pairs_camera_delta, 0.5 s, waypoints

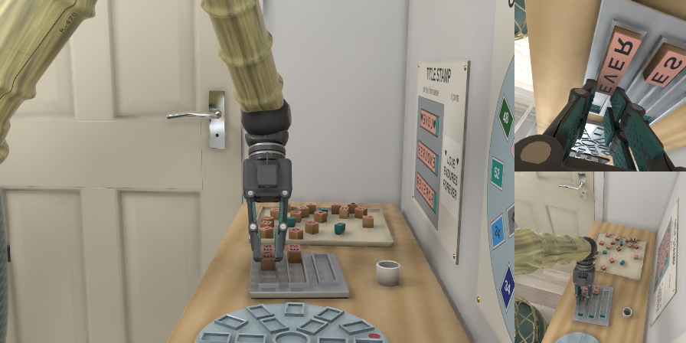R 18 126 946, 1 96 -29, 100 -1 0, 22. Camera 1150, -1 -98 -18

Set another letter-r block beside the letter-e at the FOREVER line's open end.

position x=+0 y=+2 z=+1 grip=+15
